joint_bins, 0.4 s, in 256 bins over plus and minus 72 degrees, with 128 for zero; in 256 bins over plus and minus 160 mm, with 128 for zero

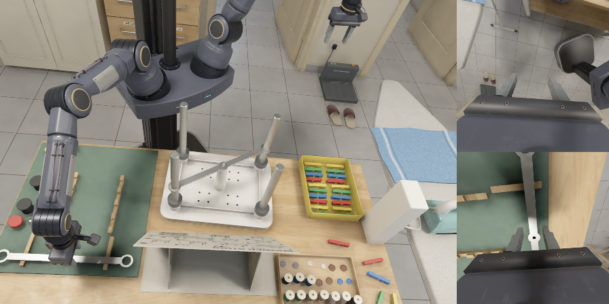R joints 47 62 16 39 -32 68 -87, 510 -617 63, 0 0 -100, 82 -58 0, 40. L joints 13 9 -23 77 -13 83 -63, 365 505 383, 0 0 -100, -46 -89 0, 65. Torso joints 581. Base. Camera 981 -544 1061, -44 43 -79, 57 81 13

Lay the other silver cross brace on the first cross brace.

128 130 128 126 128 127 128 93 128 128 128 128 128 128 128 151 128 128 128 128
